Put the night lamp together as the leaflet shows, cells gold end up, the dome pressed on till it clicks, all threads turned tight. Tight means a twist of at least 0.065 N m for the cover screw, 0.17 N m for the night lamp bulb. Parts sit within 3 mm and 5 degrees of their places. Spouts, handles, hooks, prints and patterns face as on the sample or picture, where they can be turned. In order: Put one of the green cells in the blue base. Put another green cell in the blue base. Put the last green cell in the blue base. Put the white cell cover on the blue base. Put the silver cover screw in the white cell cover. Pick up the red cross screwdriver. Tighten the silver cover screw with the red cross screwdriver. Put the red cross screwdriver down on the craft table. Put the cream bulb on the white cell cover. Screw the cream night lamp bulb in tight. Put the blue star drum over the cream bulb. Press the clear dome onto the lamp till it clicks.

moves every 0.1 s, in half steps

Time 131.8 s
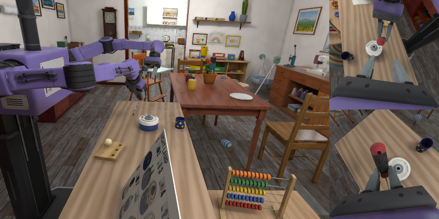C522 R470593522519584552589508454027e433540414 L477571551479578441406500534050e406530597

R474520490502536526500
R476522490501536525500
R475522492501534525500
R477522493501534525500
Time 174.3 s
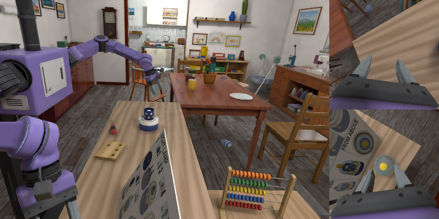C522 R453605321524594474427500431056e357556347 L492601583538592512452531418068e395529604

R505522497500500500486
R513544493
R514556490
R514550490
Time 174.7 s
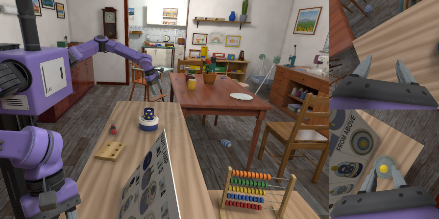C522 R455611320524594474427500431042e359555347 L492601583538592512452531418068e395529604

R509532492
R503512497
hold
hold
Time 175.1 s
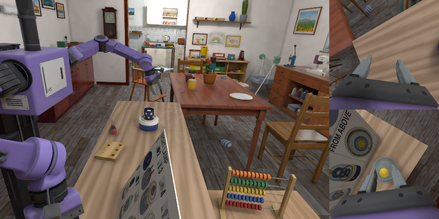C522 R456615319524594474427500431042e360554347 L493601583538592512452531418068e395529604

R500500500498500499460
R500500500498500499460
R500500500500500500460
hold
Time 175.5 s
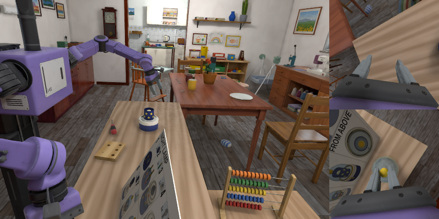C522 R456615319524593474427500431023e360555347 L493601583538592512452531418068e395529604

hold
hold
R502478515500496500500
R504458535499492502500
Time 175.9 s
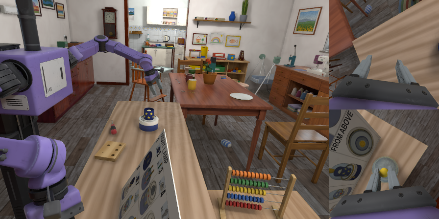C522 R456614320524594474428500431023e360555347 L493601583538592512452531418068e395529604

R510448570501484503500
R513452598503478505500
R518460619502474507500
R518466625502472507500
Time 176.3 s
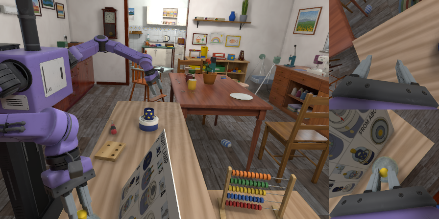C522 R459605338525594478439498421023e360554347 L492601583538592512452531418068e395529604

R517470627502472507500
R517470629505472506500
R517470629505472506500
R517472629503470505500
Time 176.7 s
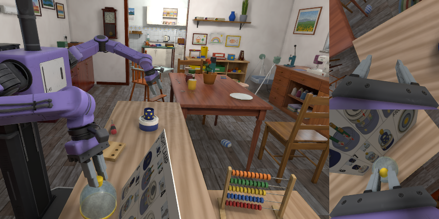C522 R462599362525596484454497411023e366550347 L492601583538592512452531418068e395529604

R517472627503470505500
R519472629503470503500
R519472629503470503500e564464516
R517474629503470503500e564468518
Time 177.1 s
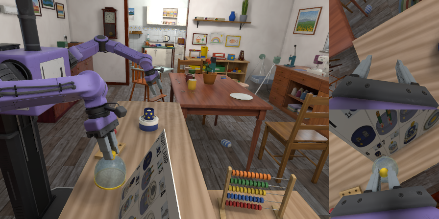C522 R465594385525596490471497404023e377543349 L493601583538592512452531418068e395529604

R517476629503470503500
R519476629504472501500
R519478629504472501500
R519478629504470501500 L500500500
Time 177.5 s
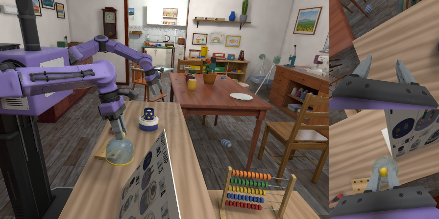C522 R468590409525597496489498401023e390536354 L493601583538592512452531418068e395529604

R518480631504470499500
R518480631504470499500
R518482631504470499500
R520482630503470499500
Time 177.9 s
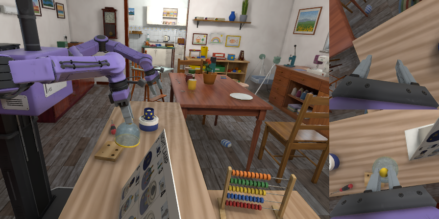C522 R471586432525597502508500400023e404530364 L493601583538592512452531418068e395529604

R520486630503470497500
R520486632503470497500
R518488631505470497500
R518488631505470497500
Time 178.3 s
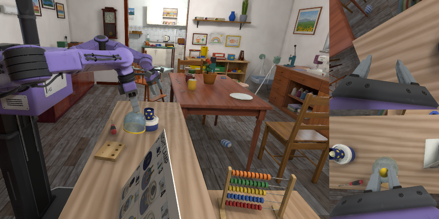C522 R474584456525596508527501404023e416526378 L493601583538592512452531418068e395529604

R520488632504470495500
R520490632504470495500
R520490632504470495500
R520492632504470495500
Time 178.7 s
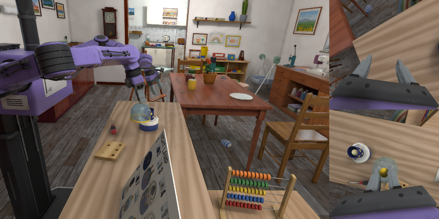C522 R478582480525596514545501411023e425525395 L493601583538592512452531418068e395529604

R520492632504470495500
R520492632504470493500
R518494631504472493500
R519498627504472493500
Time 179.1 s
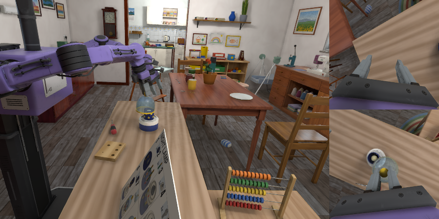C522 R481581504525595520561501420023e430527415 L493601583538592512452531418068e395529604

R516510612504476493500
R515526588502480492500
R511550554502488494500
R507570523
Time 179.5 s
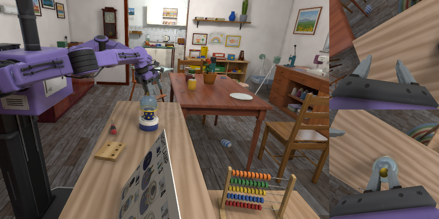C522 R483587519525594524569499428023e430532431 L493601583538592512452531418068e395529604

R503574503
R503564499
R501540498
hold
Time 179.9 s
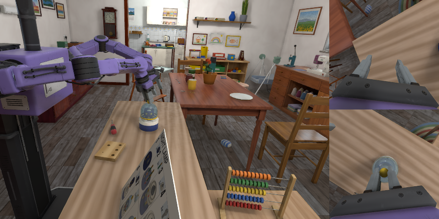C522 R483598519525594524569500428023e432538431 L493601583538592512452531418068e395529604

hold
hold
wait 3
R500502500
R498506499
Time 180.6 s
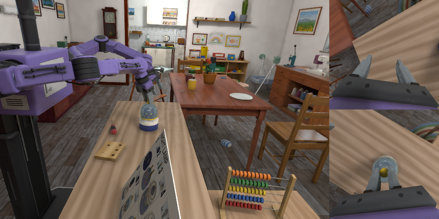C522 R483598519526594524569500428023e432538431 L493601583538592512452531418068e395529604

R498510499
R499512497
R501512498
R500512500
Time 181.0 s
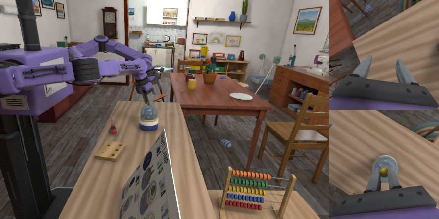C522 R483600519526594524569500428023e432539431 L493601583538592512452531418068e395529604

R500512500
R500514500
R500520500
R500524500
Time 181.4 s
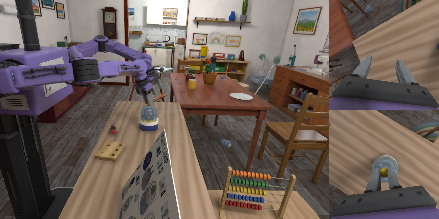C522 R483600519526593524569499428023e432539431 L492601583538592512452531418068e395529604

R500530500
R500534500
R500538500
R500544500
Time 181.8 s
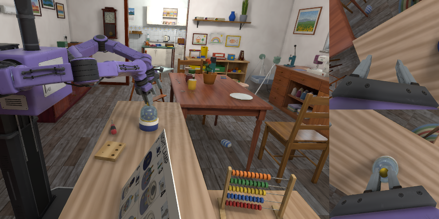C522 R483600519528593525569499428023e432540430 L492601583539592512452531418068e395529604

R500548500
R501550498
R501552498
R506504502500500500500
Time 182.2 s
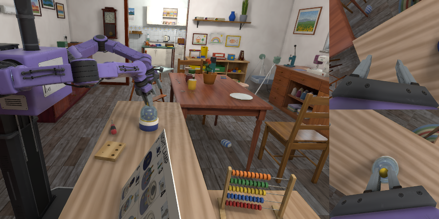C522 R483602519528592526569499428023e432541430 L492601583539592512452531418068e395529604

R504504501497500503500
hold
hold
hold
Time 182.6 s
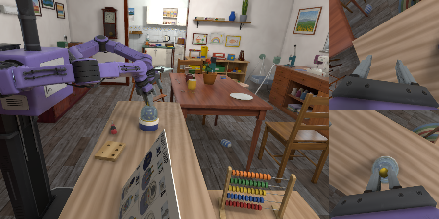C522 R483601519527593525569500428023e432540430 L492601583538592512452531418068e395529604

hold
R500506500499500502515 L502504501
R498506499499500504500
hold
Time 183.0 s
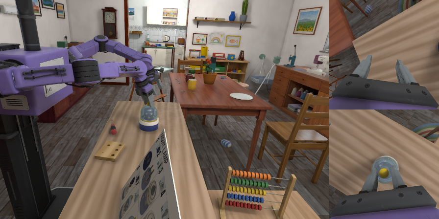C522 R483602519527593525569500428038e432540430 L493602583538592512452531418068e395529604

R498500499 L500500500
hold
hold
hold
R500474500
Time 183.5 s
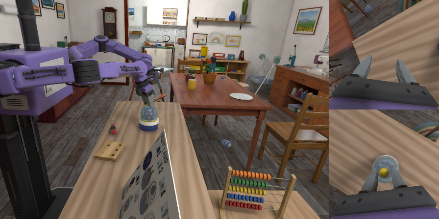C522 R483602519526593525569500428038e432540430 L493601583538592512452531418068e395529604

R496446499
R477418499
R452408500
R431406500
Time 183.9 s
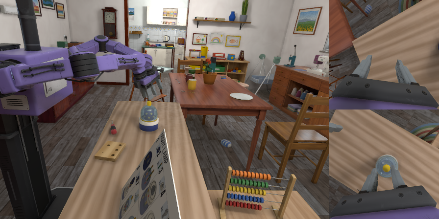C522 R479590519526593525569500428038e431533429 L493602583538592512452531418068e395529604

R423412499497500501540
R431430500497500501540
R449450501499500502540
R470474501500500500517
